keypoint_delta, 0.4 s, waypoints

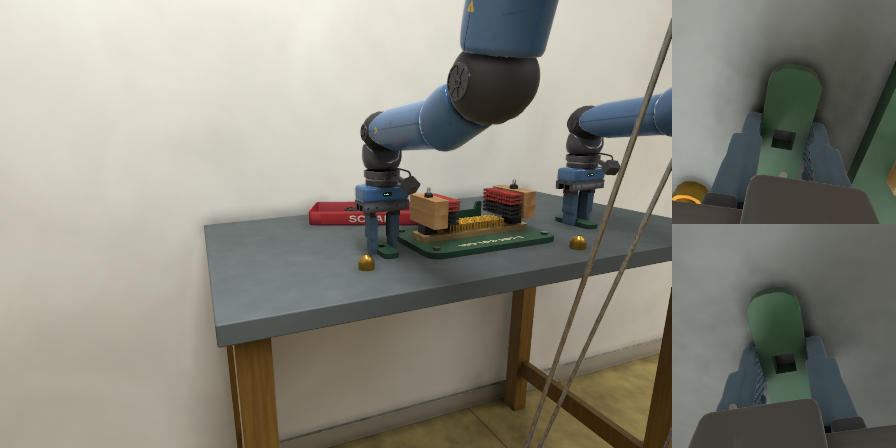R 567 249 963, 0 100 0, 94 0 33, 33. L 85 249 800, 0 100 0, 95 0 32, 33. Base. Camera 1083, -1 25 97, 100 3 0

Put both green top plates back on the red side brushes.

R469411490510500505489500497 L509429503489500497511500504 B500500500
